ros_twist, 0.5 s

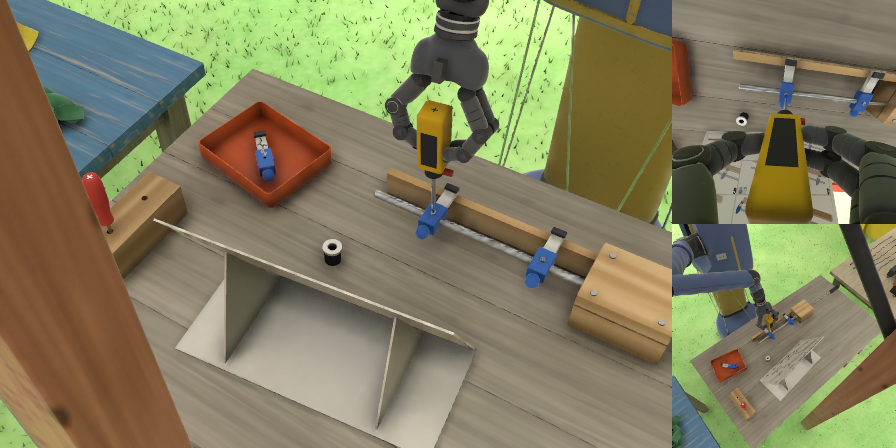R 714 -4 211, 32 9 -94, -21 98 3, 36, tips 0 -31 161, 15 28 160, -15 28 161. Camera 1431 461 1043, -47 -44 -76, -65 76 -4

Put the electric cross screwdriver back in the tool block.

twist: {linear: {x: 0.111, y: -0.162, z: 0.027}, angular: {x: 0.00, y: 0.00, z: -0.02}}
gripper: {position: 0.021}
thumb: {thumb_x: 0.000, thumb_y: 0.000, thumb_z: 0.000}
index: {index_x: 0.000, index_y: 0.000, index_z: 0.000}
middle: {middle_x: 0.000, middle_y: 0.000, middle_z: 0.000}
